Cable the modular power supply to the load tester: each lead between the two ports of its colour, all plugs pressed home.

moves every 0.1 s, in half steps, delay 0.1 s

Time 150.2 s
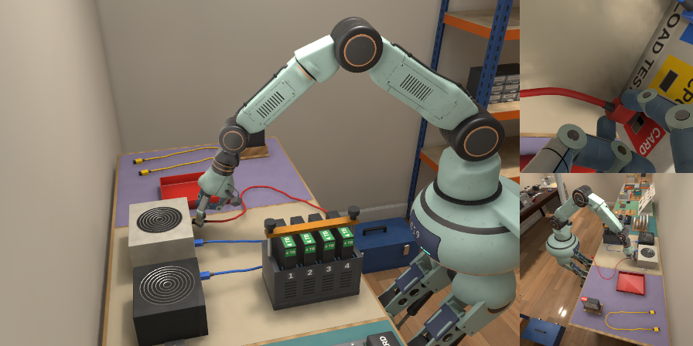C530 R462675499465594497407465490026t500529603i525510649m493504647e553563502

hold
hold
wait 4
Ri496500499m503498497
Ri497500499
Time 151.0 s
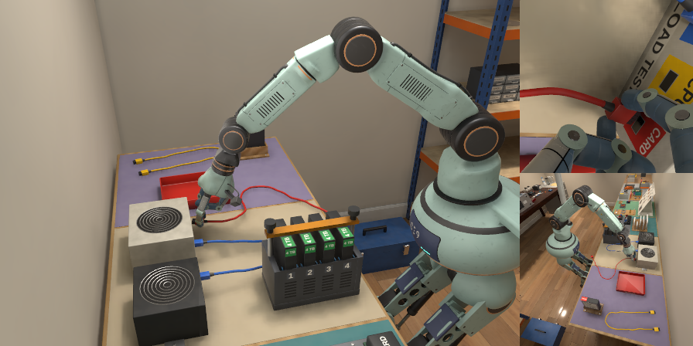C530 R462675499465594497407465490026t500529603i525510649m493504647e553563502

hold
Ri498501499m506498496
Rm508498495
Rm510498494
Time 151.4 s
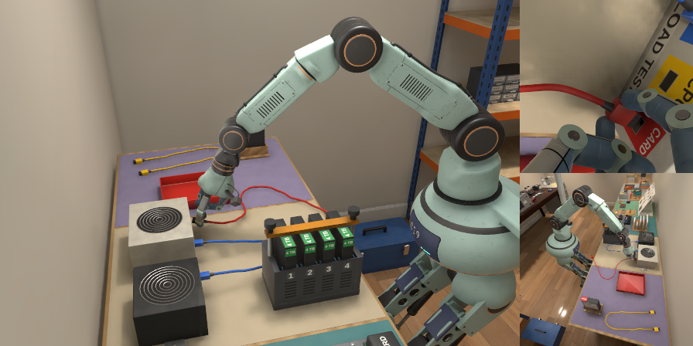C530 R462675499465594497407465490026t500529603i526510649m494503645e553563502

hold
hold
hold
hold
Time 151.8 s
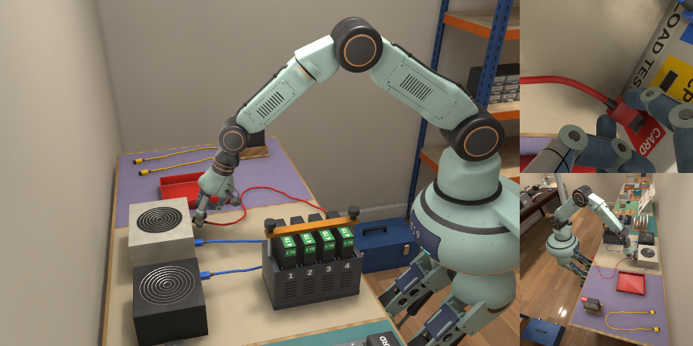C530 R462675499465594497407465490025t500529603i528511649m497502643e553563502

hold
hold
R498500506494488498500m501499499
R496500511491476497500i497500499m502499499
R492502516487468496500
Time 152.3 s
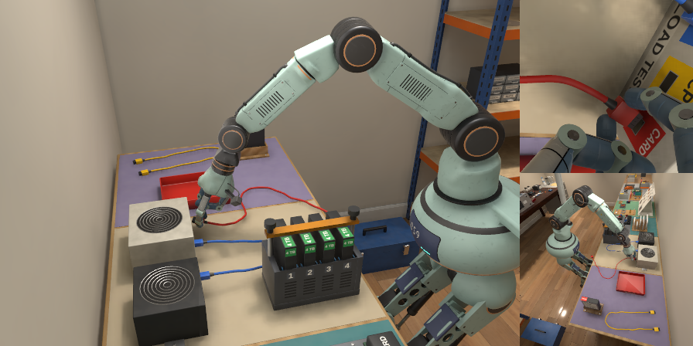C530 R462675500466594492407465485025t500529603i528511649m496501643e552564504

R491502516485462493500i498500499m504499498
R489502513487466494500m506499497
R492500512489474494500m507499497
R496500505495484496500
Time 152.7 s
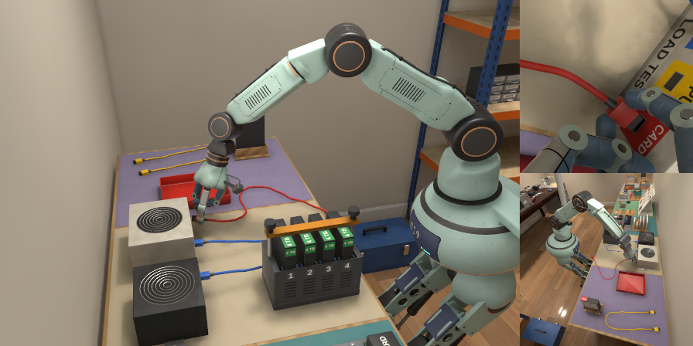C530 R460675502474594475412467465025t500529603i528512648m497501643e548570510

R499502502498494499500
hold
hold
R513510500508490503500m498501500
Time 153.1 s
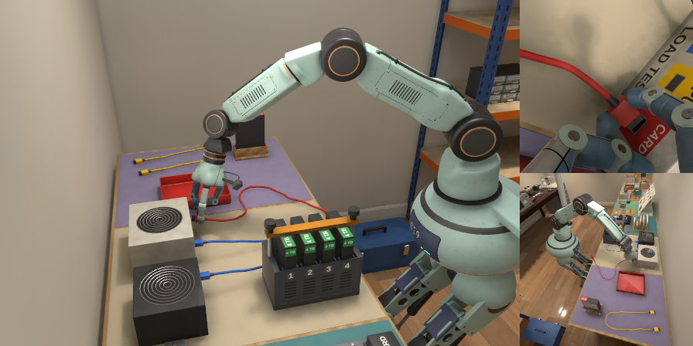C530 R460675502477593473414467462025t500529603i529512648m499500643e548571511

R525522496515480507500i497500499m497502501
R523528487518476510500i498500499m496503501
R518530483516478509500m498503500
R510530489511486506500m501502499
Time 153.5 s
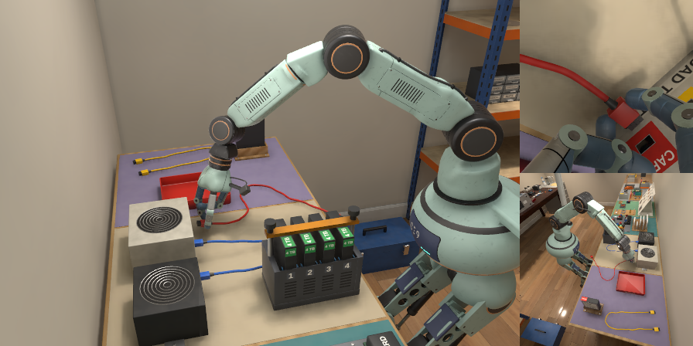C530 R464680501475594479422467447027t500529603i528512648m495502644e549569508

R504528495i499500499m504500498
R501518498m507497497
hold
Ri499501499m505496499
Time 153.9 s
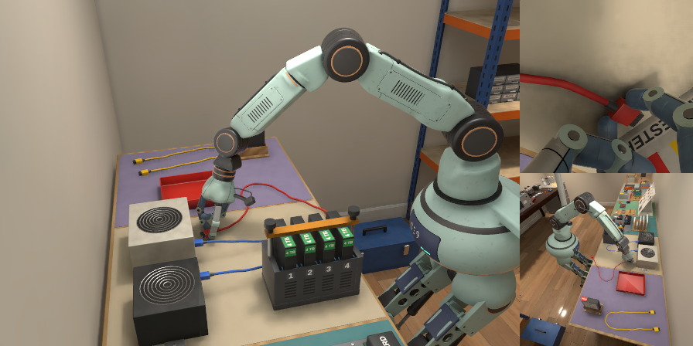C530 R465685500474595481425468443026t500529603i529512647m497503643e548571507

Rm504496499
Rm503496500
hold
Ri492500500m494503504
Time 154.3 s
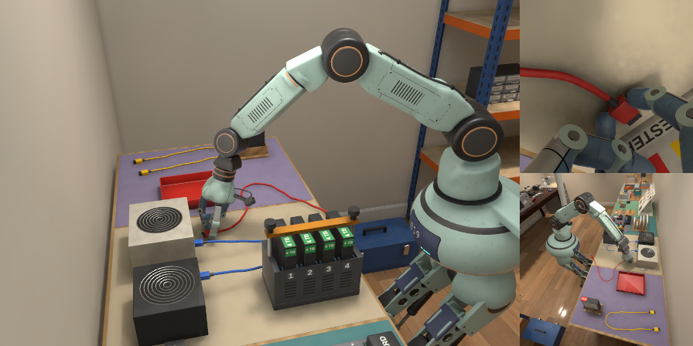C530 R465685500474595481425468443025t500529603i530513647m499499643e548571507

Ri491502501m495503501
Rm496504501
Rm497505500
Rm497506500
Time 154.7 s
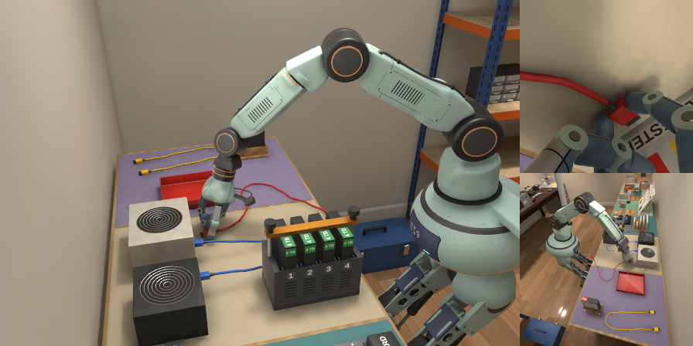C530 R465685500474595481425468443027t500529603i524515648m493502645e548571507

Rm497507500
Rm497506500
hold
hold
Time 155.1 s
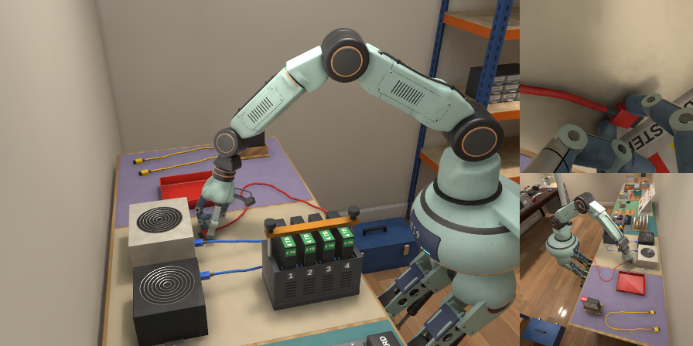C530 R465685500474595481425468443031t500529603i523516648m489509646e548571507

hold
Ri497500500m491500502
Ri496500500m488499502
R500498500i495500500m488498502
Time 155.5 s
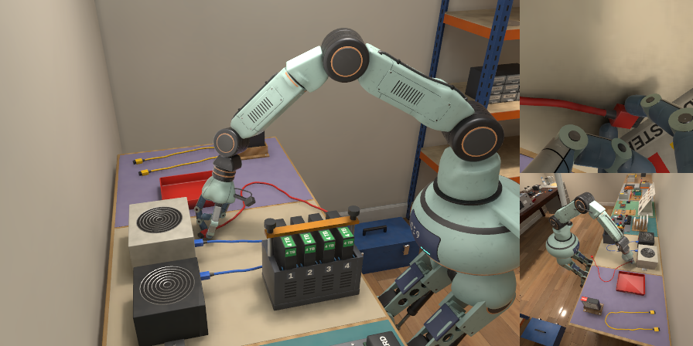C530 R465685500474595481425468443033t500529603i521516648m484509647e548571507

R500496500m497501501
Rm502501500
Rm505502500
Rm503501499
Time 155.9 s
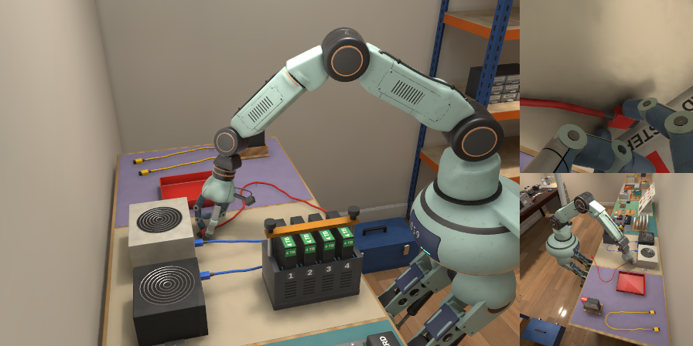C530 R465685500474595481425467443034t500529603i517516648m478509648e548570507

hold
Ri507499499m498502499
hold
Ri507499499
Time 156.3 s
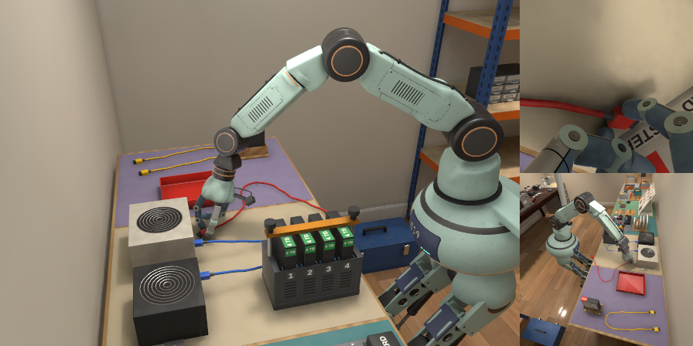C530 R465685500474595481425468443035t500529603i520515648m480511647e548570507

Ri506502499
Ri507503500
Ri507504500
Ri508504500
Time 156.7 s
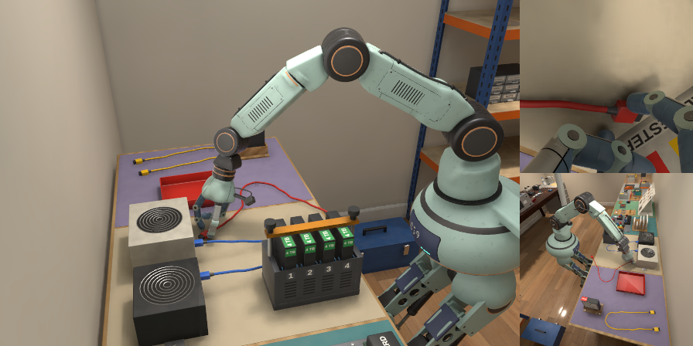C530 R465685500474595481425468443041t500529603i528516647m478512647e548570507

Ri507504500
Ri508504500
hold
hold
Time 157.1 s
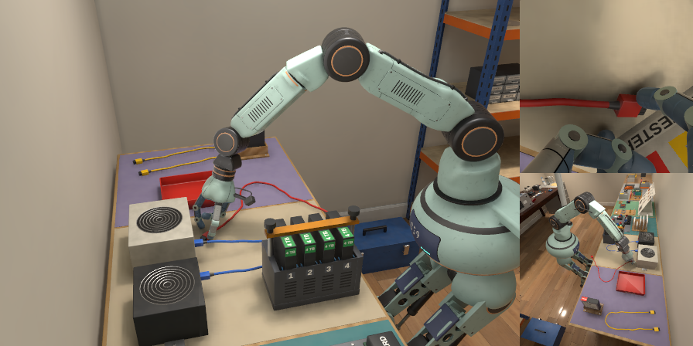C530 R465685500474595481425468443047t500529603i536521647m478512647e548570507

hold
hold
R503502497497490501500
R506502494497478503500
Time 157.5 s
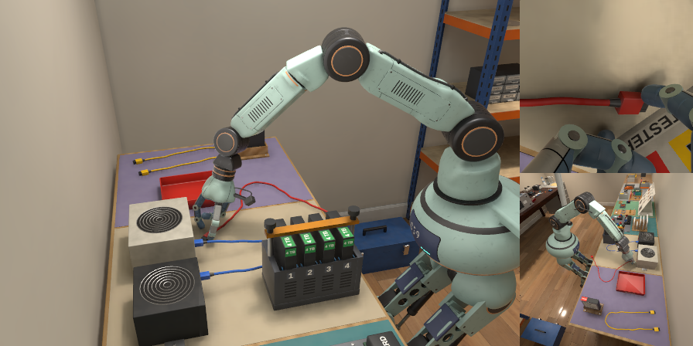C530 R465685500474594480425467442049t500529603i538522647m478512647e548570507

R507502492496470505500
R506504489494468504500
R505506491494474504500
R504504495497480503500
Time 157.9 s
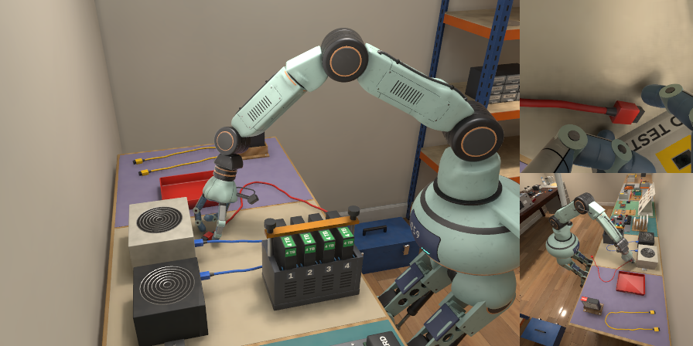C530 R467685497476593471441463429049t500529603i538522647m478512647e547572509

R503502497497488501500
hold
hold
Ri491495500
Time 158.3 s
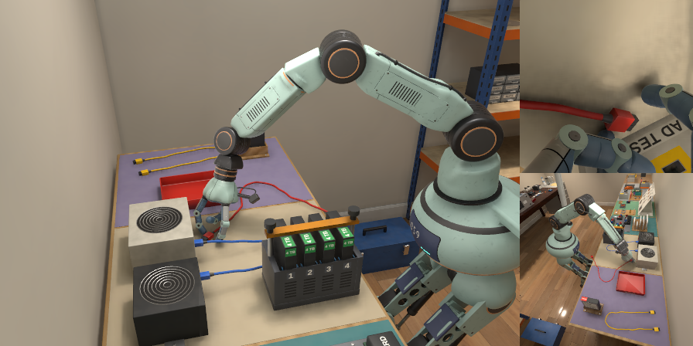C530 R467686497477592468446461425049t500529603i538522647m478512647e547572509

Ri492496501
hold
Ri492496500
Ri492495499
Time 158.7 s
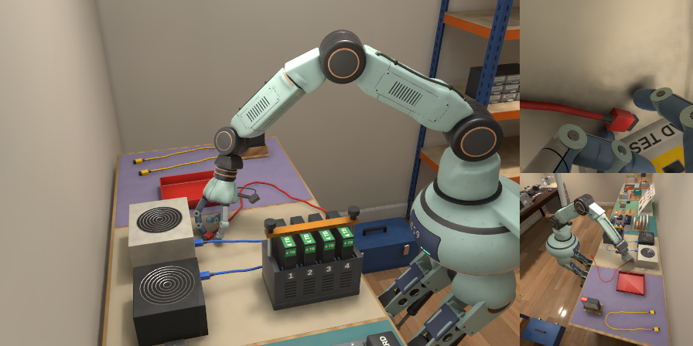C530 R467686497477592468446461425043t500529603i530518648m478512647e547572509

Ri491495499
hold
hold
hold
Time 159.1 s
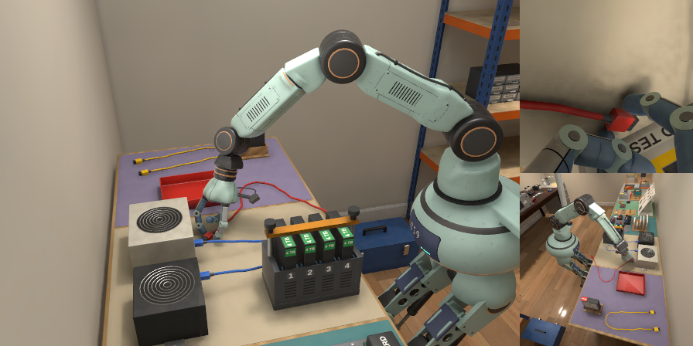C530 R467686497477592468446461425036t500529603i522513647m478512647e547572509

Ri495497501m505497501
Ri489494495m511494495
Ri489494495m511494495
Ri492495496m509496496
Ri494498498m506499498
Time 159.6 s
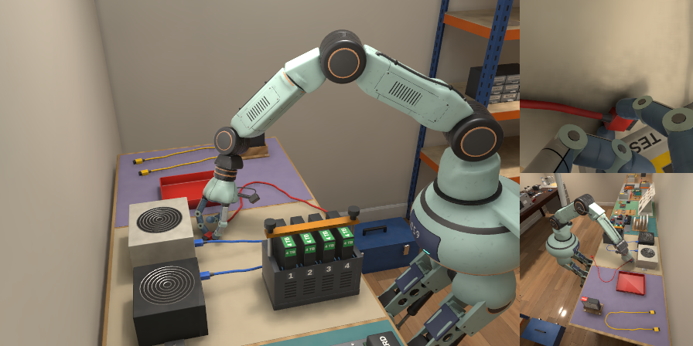C530 R467686497477592468446461425026t500529603i516508645m484507645e547572509

hold
hold
Ri494499498
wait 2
R501482503500502500500
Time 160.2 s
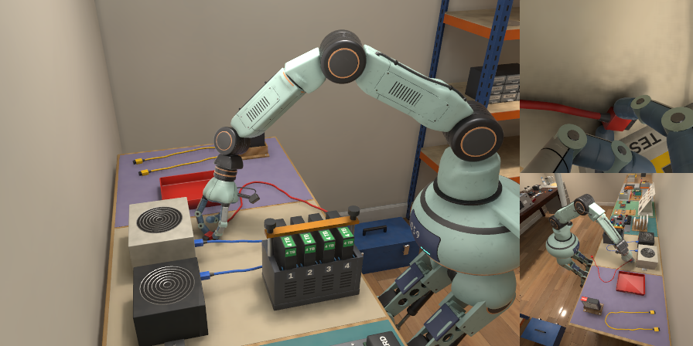C530 R467686497477592468446461425026t500529603i516508645m484507645e547572509

R504466506500506500500
R504466508500518500500
R500480506501532498500
R497484503503542499500
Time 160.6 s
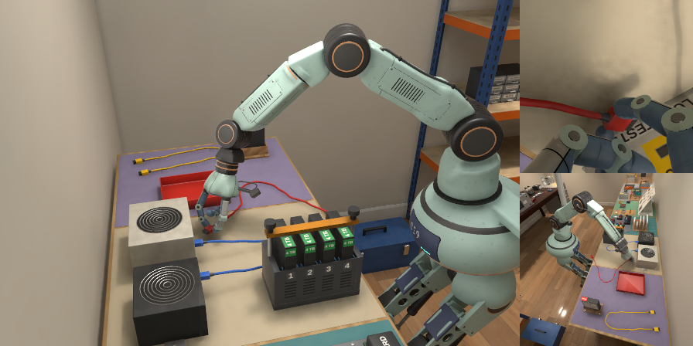C530 R468680498474592471439461431026t500529603i516507645m484507645e550567509

R497486503503548499500
R496486505501548498500
R494488504501548498500
R492488504501548498500
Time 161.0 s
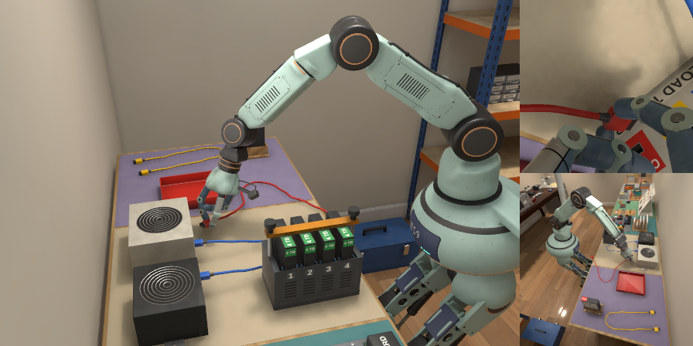C530 R467677499468593482418463456026t500529603i516507645m484508645e553563506

R491488501501548498500
R490490499500540500500
R489492496500530500500
R482494496501520498500
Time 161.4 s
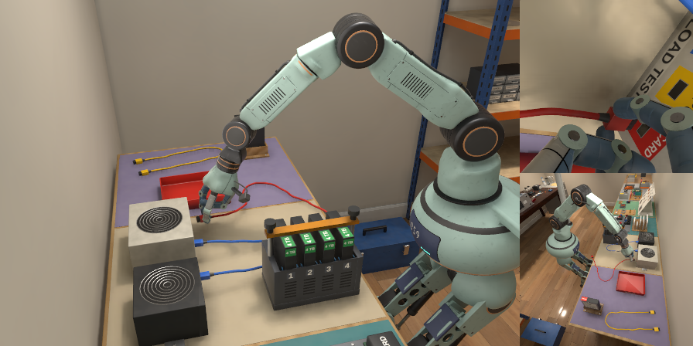C530 R464675500464593493408464484026t500529603i516507645m484508645e554562503

R480496496
R487500496500502500500
hold
hold
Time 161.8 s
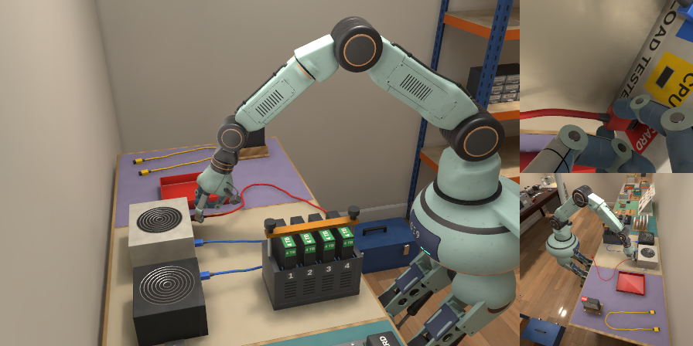C530 R461674499465594496407465489026t500529603i516507645m484508645e553564502

R500498500
hold
R498500499
R498502499
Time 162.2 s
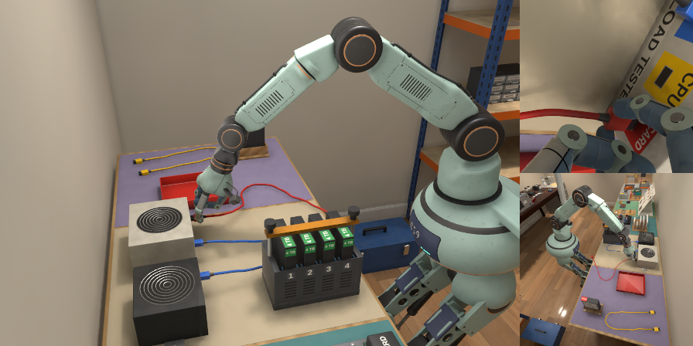C530 R461674499465593496407464489026t500529603i516507645m484508645e553564502

R496502499
R494500500
R492500499499500502500
R492500497499500504500
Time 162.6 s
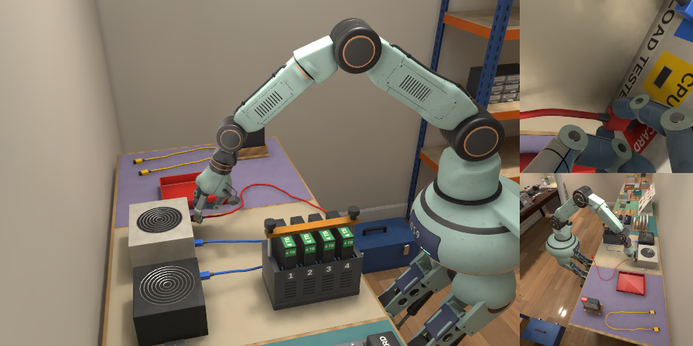C530 R460674499465593496407464489026t500529603i516506645m484508645e552564502

R494500498
hold
hold
Ri490498500m509498501
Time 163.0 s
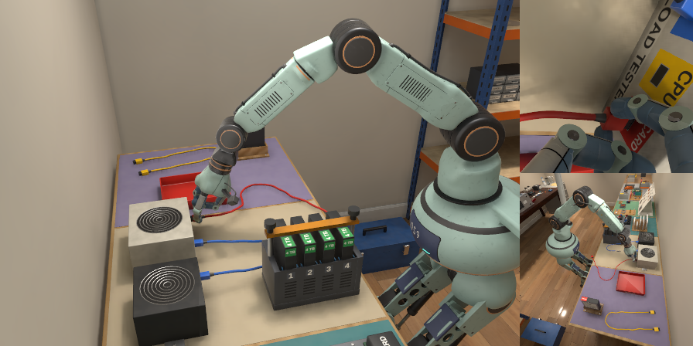C530 R460674499463593495408463489025t500529603i515504644m483506645e552564502

Ri484495491m515495494
hold
Ri485498491m516496491
Ri486500493m516498492
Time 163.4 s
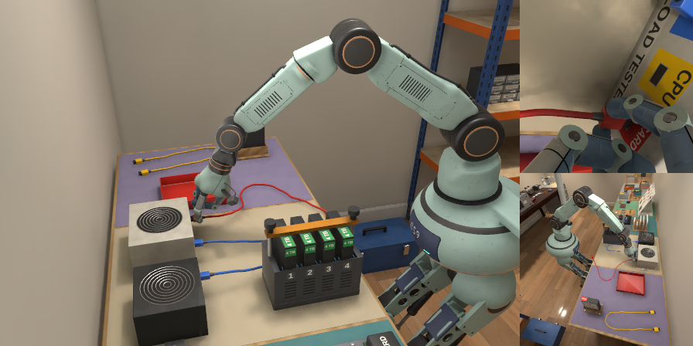C530 R459674499463593495408463489023t500529603i513501643m483503646e552564502

hold
Ri486501494
hold
hold
R499500497499506504500t500500499
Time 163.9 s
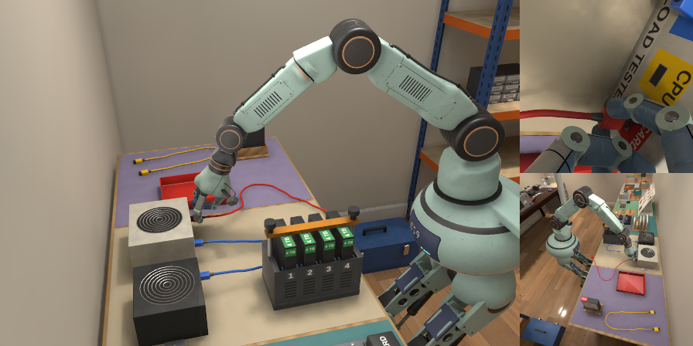C530 R459674499463593495408463489023t500529603i514501643m483503646e552564502

R497498497497510509500
R495498496498508512500
R492500497499504510500t500500501
hold
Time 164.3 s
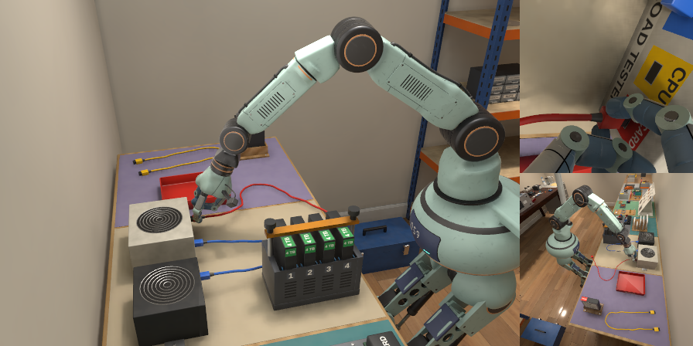C530 R459674498457590496410457495023t500529602i514500643m483502645e553563501

Ri486503495m516500494
hold
hold
Rt500500499i486500497m513500499
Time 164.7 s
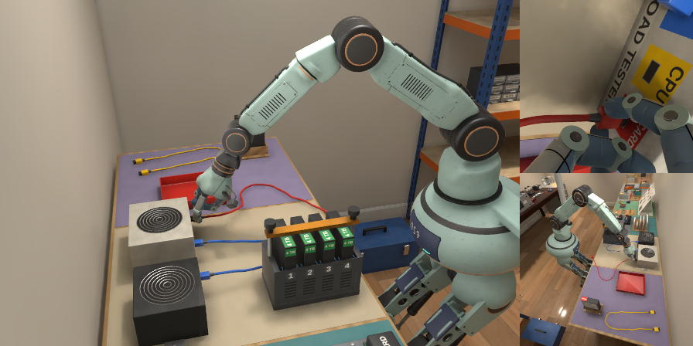C530 R459674498456590496410456495023t500529603i513499643m483502645e553563501

Ri478496486m522495489
hold
Ri480498487
Ri480500488m522498489
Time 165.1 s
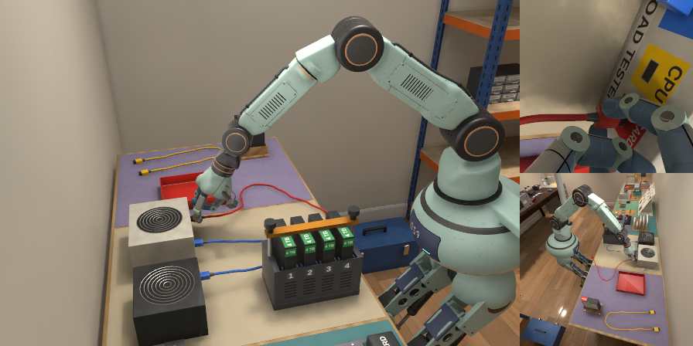C530 R458674498456590496410456495023t500529602i513496642m483500645e553563501

hold
hold
hold
hold
R494500498502502507500
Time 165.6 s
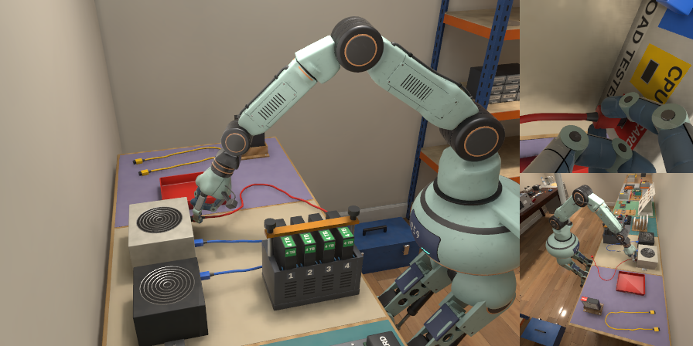C530 R458674498456590496410456495023t500529602i513496642m483499645e553563501

R491498497502504513500
R493498496503502511500
Ri480503490
Rm522501491
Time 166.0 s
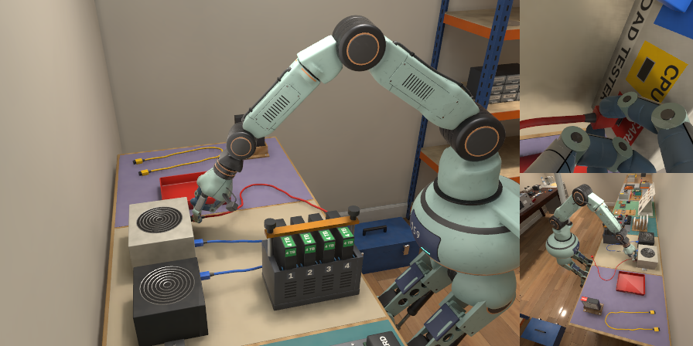C530 R457674498450587498413450496024t500529602i513495641m483498644e554562501

hold
hold
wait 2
Ri484503496m515504498
Ri476499485m524498488
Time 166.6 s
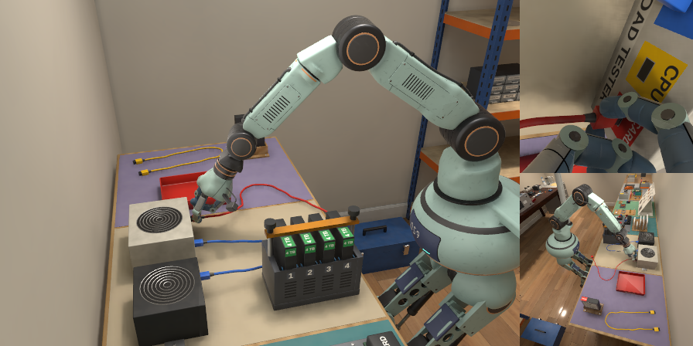C530 R457674498450587498413450496024t500529602i513495641m483498644e554562501

Rm525498487
Ri478499485
Ri478500486
Rm525499488
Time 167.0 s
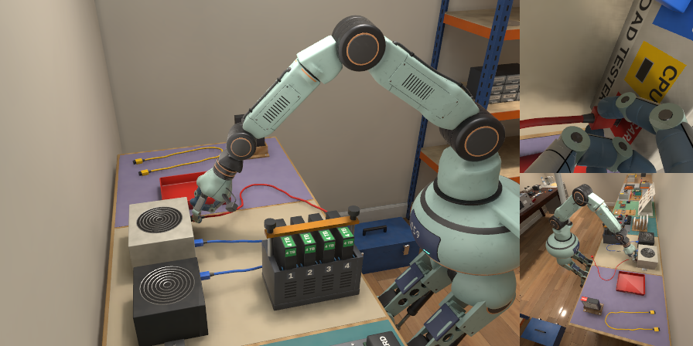C530 R457674498450587498413450496024t500529602i512494640m482497644e553562500

hold
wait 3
R494500498499500502500
R490500499499500504500
R491500501
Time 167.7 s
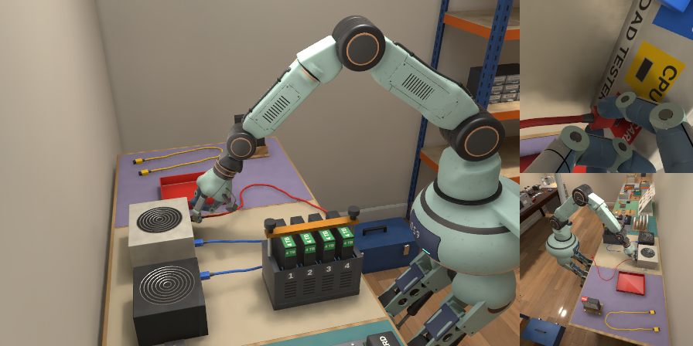C530 R457674498450586498414449496024t500529602i512493640m482496644e553563501

R492500504
hold
hold
R496500492
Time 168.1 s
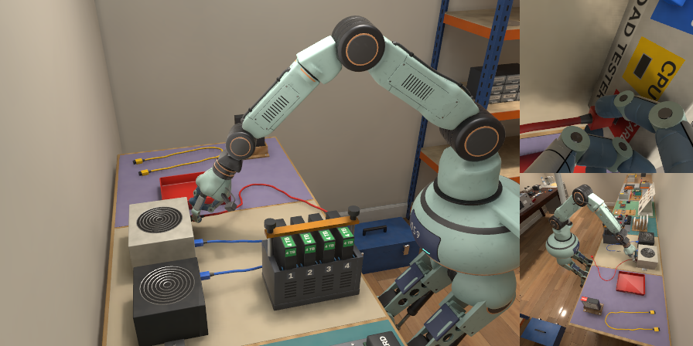C530 R456674498449586498414449496025t500529602i512491639m482496644e553563501

R498500487
R498500487
hold
R494502498
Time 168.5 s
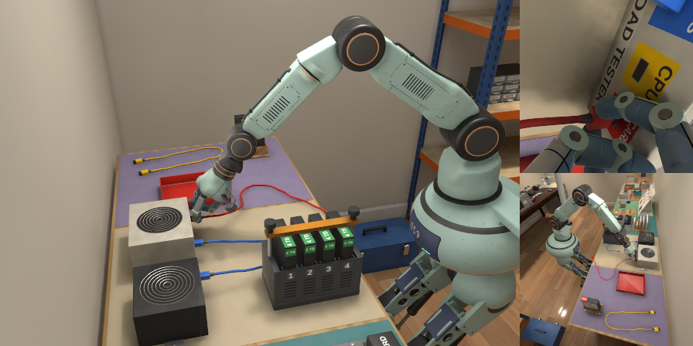C530 R457674497449586498414449496025t500529602i511493639m481494643e553563500

R492502504
hold
hold
hold
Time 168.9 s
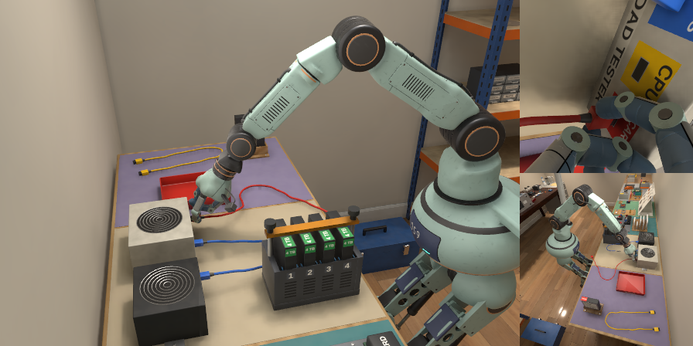C530 R456674497449586498414449496025t500529602i511492639m482494643e553563500

hold
R494500500504496501500
R492500499508492503500
R491502503
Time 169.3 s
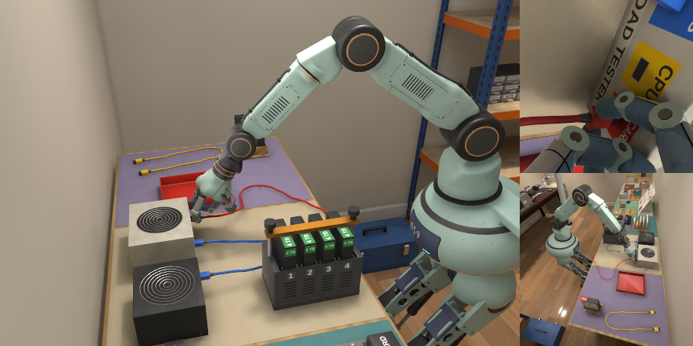C530 R456674497449586498414449493025t500529602i511492639m482494643e553563500

R492502506
hold
hold
R496502494
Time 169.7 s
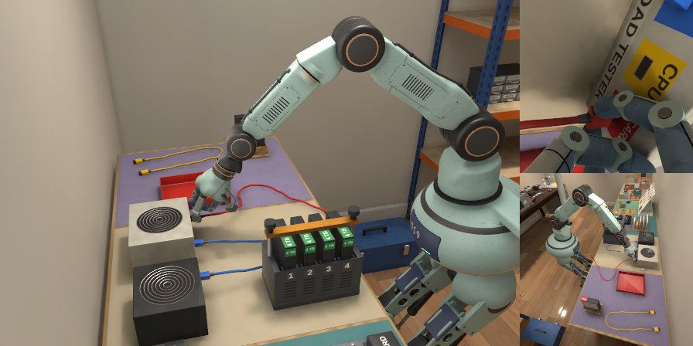C530 R456674498448586499415448491025t500529602i512491638m482495643e553563500

R497502489
R497502489
hold
R494500498500498500500
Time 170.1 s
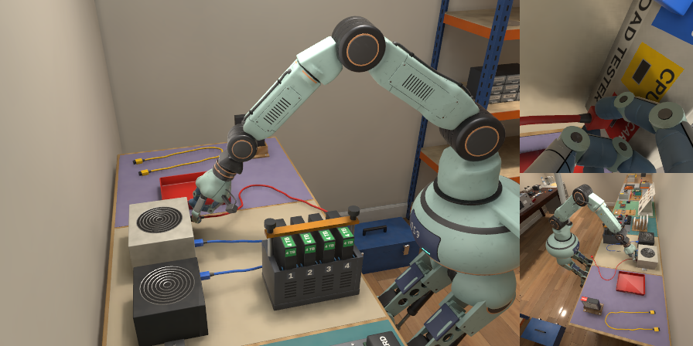C530 R456674497448586499415448492025t500529602i511492639m481493643e553563500

R492500504
hold
hold
hold
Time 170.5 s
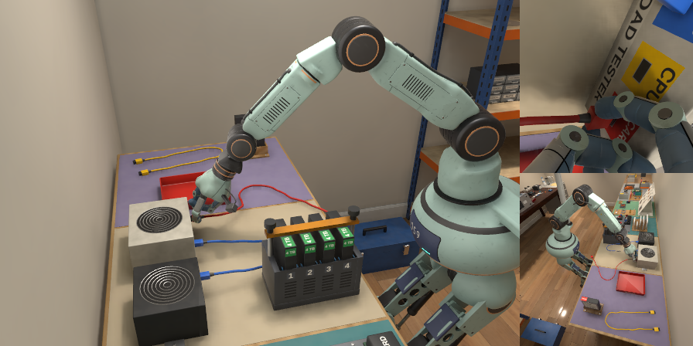C530 R456674497448586499415449491025t500529602i511491639m481494643e553563500

hold
R490502499
R491502495
R492500491
hold
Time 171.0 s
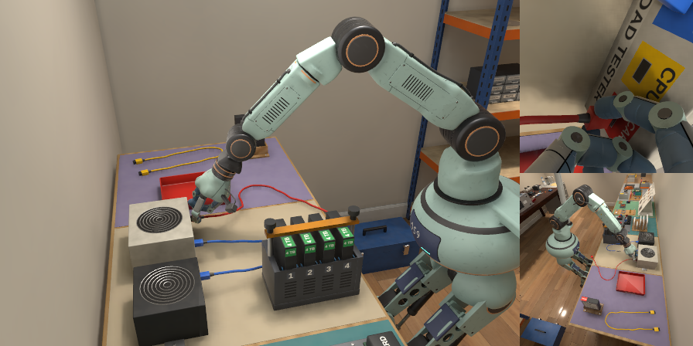C530 R456674497449586499415449491026t500529602i511491638m481493643e553563500

hold
R494502500
R493502502
R493500502
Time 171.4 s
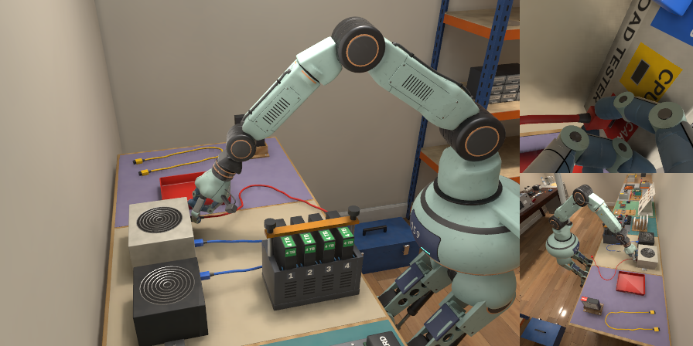C530 R456674497448586499415449491026t500529602i511492639m481493643e553563500

hold
hold
hold
R490502499501500503500
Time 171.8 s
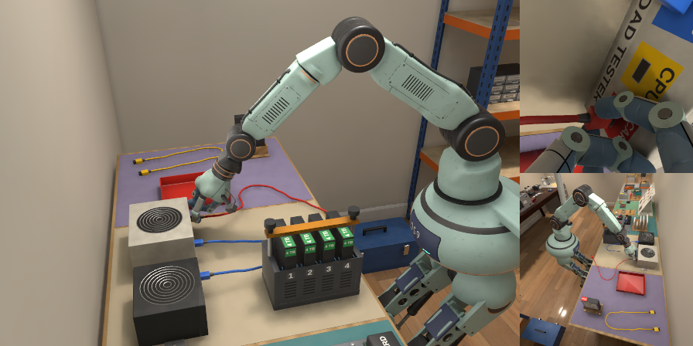C530 R456674497449586499415449491026t500529602i511491639m482493643e553563500

R486502497
R484500497499500504500
R484500497
R487500494
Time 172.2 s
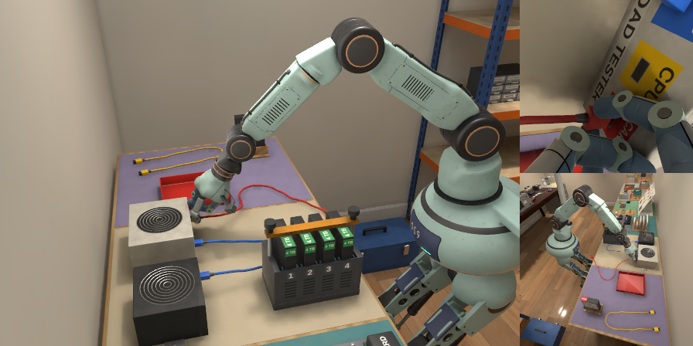C530 R455674497447585499415448491027t500529602i511489637m481492642e553564500

R489500490
hold
hold
R490502499
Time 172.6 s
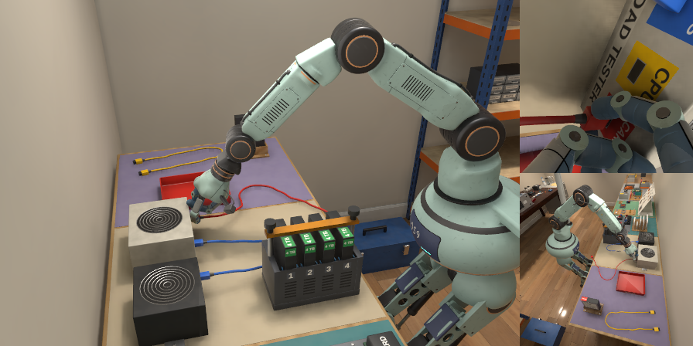C530 R455674497447585499415447491027t500529602i510489637m481491642e553564500

R489502501
R489500501
hold
hold
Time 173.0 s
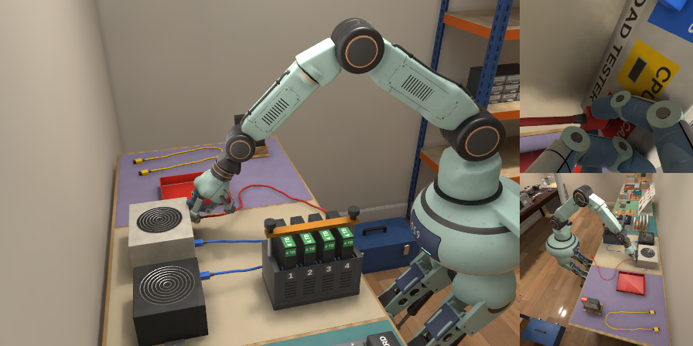C530 R454674497447585499415447491027t500529602i511489637m481492642e553564500

hold
Rm527504488
Rm528503487
hold
